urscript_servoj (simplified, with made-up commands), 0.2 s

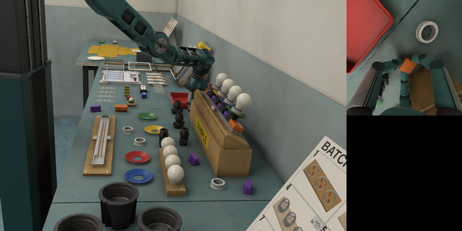R joints -39 45 37 33 -75 96, 472 374 824, 8 -9 -99, 43 -89 12, 29, tips 0 -12 153, 24 14 154, -24 14 154. Torso joints 710. Base. Camera 394 -1071 1318, -1 94 -34, 100 4 7
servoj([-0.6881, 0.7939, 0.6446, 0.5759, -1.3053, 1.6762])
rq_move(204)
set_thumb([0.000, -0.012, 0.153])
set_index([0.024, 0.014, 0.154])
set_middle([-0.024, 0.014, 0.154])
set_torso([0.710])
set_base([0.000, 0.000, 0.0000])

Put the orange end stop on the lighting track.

servoj([-0.6599, 0.8026, 0.6231, 0.6434, -1.3201, 1.6409])
rq_move(228)
set_thumb([0.000, -0.011, 0.152])
set_index([0.020, 0.012, 0.151])
set_middle([-0.020, 0.012, 0.151])
set_base([0.000, 0.000, -0.0001])
